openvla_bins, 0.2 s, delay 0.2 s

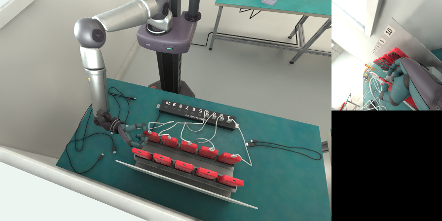R -71 96 631, 99 -17 -1, 15 88 -46, 12, tips 17 28 106, 17 67 107, 6 43 74, -10 41 65, -21 39 59. Base. Camera 754, -6 -45 -89

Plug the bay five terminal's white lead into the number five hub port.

114 123 127 129 140 153 33 128 128 128 128 128 128 128 128 128 128 127 129 128 128 128 128 128 128
